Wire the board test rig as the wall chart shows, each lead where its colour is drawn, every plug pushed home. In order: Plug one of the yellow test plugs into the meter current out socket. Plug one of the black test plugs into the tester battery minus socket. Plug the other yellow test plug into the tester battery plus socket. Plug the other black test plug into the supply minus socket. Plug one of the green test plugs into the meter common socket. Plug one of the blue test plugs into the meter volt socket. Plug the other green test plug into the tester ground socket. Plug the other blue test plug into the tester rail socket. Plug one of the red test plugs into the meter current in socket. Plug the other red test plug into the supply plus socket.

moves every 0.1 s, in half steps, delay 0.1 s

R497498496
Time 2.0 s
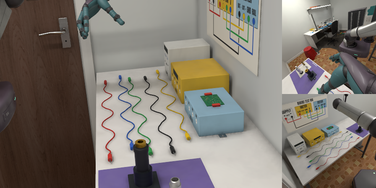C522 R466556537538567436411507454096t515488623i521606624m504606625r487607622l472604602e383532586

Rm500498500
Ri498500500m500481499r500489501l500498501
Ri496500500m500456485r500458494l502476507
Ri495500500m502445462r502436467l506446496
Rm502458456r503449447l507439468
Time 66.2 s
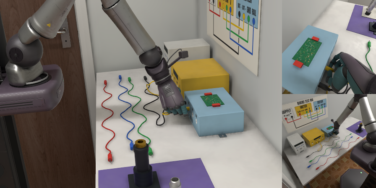C522 R528641556539582543515540410000t515538604i518560608m507545563r490543556l478542551e461515535

hold
hold
Rt503514492i504484491
Rt499500500i500499500
Rt500498500i500502500
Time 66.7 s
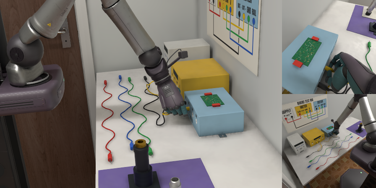C522 R528641556538582543516540410000t516537605i518559608m507545563r490543556l478542551e461514535

Rt500496500i499504500
Rt501493500i499506499m500499503r500499502l500499501
Rt501492501i499506499m500499507r500498504l500500503
Rt502494502i500503500m500498507r500499503l500499504
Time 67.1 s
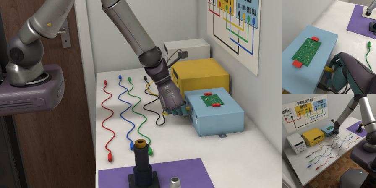C522 R528641556538582543516540410006t516532605i518563608m507545563r490543557l478542551e460514535

Rt501498501m500499507r500499506l500499503
R497494497m500500505l501498505
R492488492500498500500t500501500r500499505l501498503
R483472493501494498500r500500502l501499503
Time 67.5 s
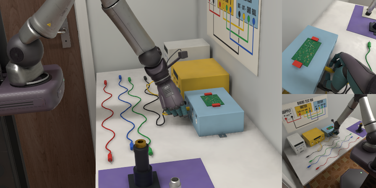C522 R528640556538582543516540410012t517527606i518566608m507543573r490541564l479540557e460514535

R470454498502490496500r500500502
R458440517501482492500r500500501l500500501
R446434544503474488500m500500501l500500501
R439436571504468486500
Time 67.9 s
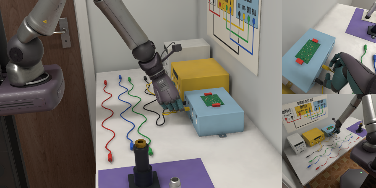C522 R523633557538580546523540411012t517528606i518566608m507543574r490540566l479539559e454509534

R436440592504464486500
R438448604504462486500
R439454611506460487500
R444462615505458489500
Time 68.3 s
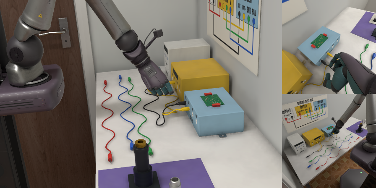C522 R513623572533576555544539419012t517528606i518566608m507543574r490540566l479539560e444500539

R446468620504458491500
R450476625503456493500e494496515
R454482626502456494500e504502517
R459488626502454496500e514506523
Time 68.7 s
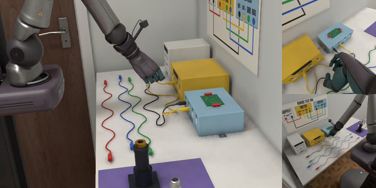C522 R503618593522574564564538434012t517528606i518566608m507543574r490540566l479539560e439497542

R463494630501454498500e522510534
R468500630498454499500e531514544
R471508631496454500500e537520551
R477514628493452501500e540526559
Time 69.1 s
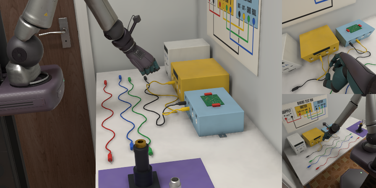C522 R497617616505574567580537453012t517528606i518566608m507543574r490540566l479539560e443499548

R481522625490452502500
R487528621490454502500
R490532618488454502500
R498540610487454499500
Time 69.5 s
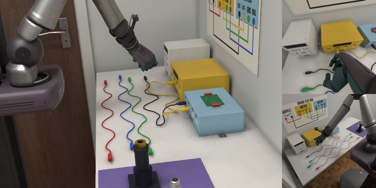C522 R493622637486578562590536474012t517528606i518566608m507543574r490540566l479539560e450504558

R505548605487454499500
R506556592486456498500
R504558576486456498500
R500552555487462499500
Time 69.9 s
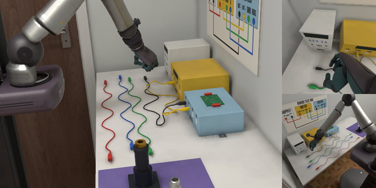C522 R494630654472582549594535496012t517528606i518566608m507543574r490540566l479539560e462516566

R496540533490470498500
R495524517494482499500
R495510507496490498500
hold
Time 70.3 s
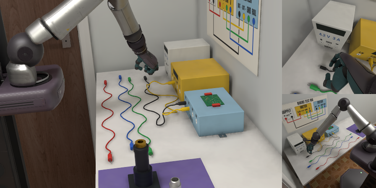C522 R493637660465585540593534509012t517528606i518566608m507543574r490540566l479539560e470527569

hold
hold
R499508502501500494500
R499516506502500486500
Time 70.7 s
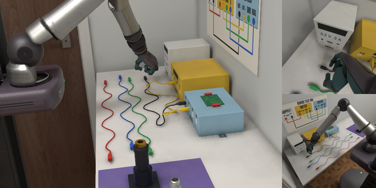C522 R493638660465585538593534510012t517528606i518566608m507543574r490540566l479539560e470527569

R498526514503500477500
R499532517504500471500
R500536520504500467500
R499536517504500467500
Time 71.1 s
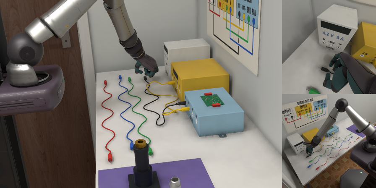C522 R494643663476589540597521511012t517528606i518566608m507543574r490540566l479539560e466525578

R499534513504500471500
R499526508504500476500
R498520504504500480500
R497514501504500486500
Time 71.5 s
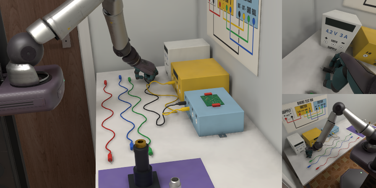C522 R495648665489591541599507511012t517528606i518566608m507543574r490540566l479539560e467531584

R498508499
R498504499502500496500
hold
hold
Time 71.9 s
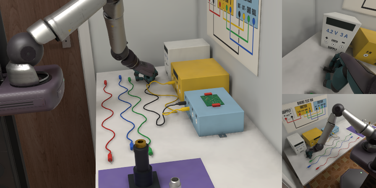C522 R495650665495591542599500511011t517528606i518566608m507543574r490540566l479539560e469534584

hold
Rt500504501i500495501
Ri500495500
Ri500495500
Rt500503500i501495500
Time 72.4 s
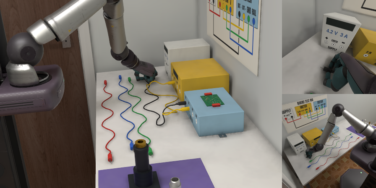C522 R495650665495591542599500511007t518531606i518562608m507543574r490540566l479539560e469534584

Ri501495500
Ri501495500
Rt500499499i500499499
Rt500504498i501496498m500500497r500500498l500500498
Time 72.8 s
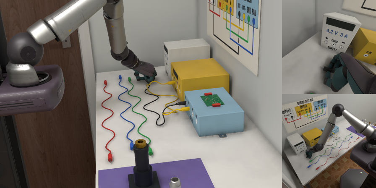C522 R495650665495591542599500511003t518532606i519558608m507543574r490540566l479539560e469534584

Rt500508496i501493496r500500497
Rt500509496m500500497l501500497
Rt500509496i501491496m500500497r500500497
R497498497502504501500m500500497r500500497l501501497
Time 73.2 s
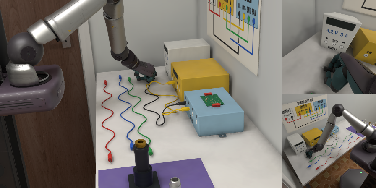C522 R495650665495591542599500511001t518534605i519557607m507544571r490540563l479539557e469534584

R497494497504512502500m500500497
R497490497509522504500m500500497r500500497l500500498
R497484497513532506500t501507497i502492496m500500497l500500498
R497482497516538509500t500504499i501495498m500500497r500501497l500500498
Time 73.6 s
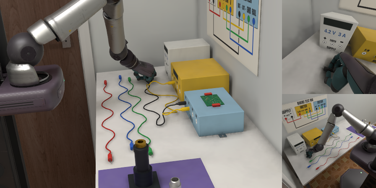C522 R495649665498589545600501503001t518534605i518557608m507544567r490540560l479540554e469534584

R497480497516542509500t501502499m500500497l500501498
R496478498518544510500t500503499
R496478498518544508500m500501498r499501498l500501499
R496478498518544508500l500501499
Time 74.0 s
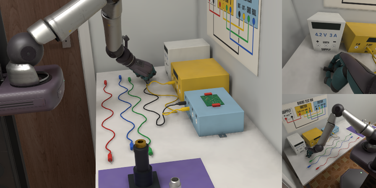C522 R495646665505584553598507479002t518534606i519558608m507544564r490541557l479541552e469534585

R497480497517544507500
R497478497516546509500
R498476495514546508500
R499476493512546507500
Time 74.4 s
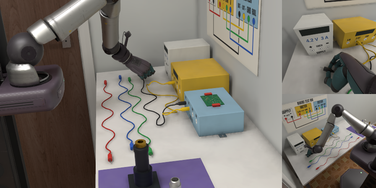C522 R495642665516579559588515455002t518534606i519558608m507545563r490542556l478541551e468534586

R501476492509546508500
R503476488507548509500
R506478485506548511500
R509484484506546511500
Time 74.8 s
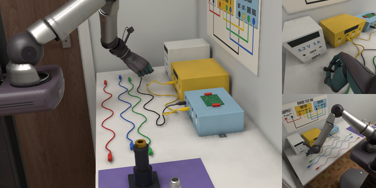C522 R496638664528577557572522434002t518534606i519558608m507545563r490542556l478541551e467534588

R511490485505546513500
R510498487506544516500
R511504490505544519500
R511510494506544520500
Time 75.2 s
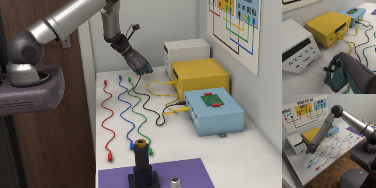C522 R498637662536578551550530419002t518534606i519558608m507545563r490542556l478541551e467535589

R510512498506544522500
R509512500506542520500
R509510500506538520500
R506506501506530516500
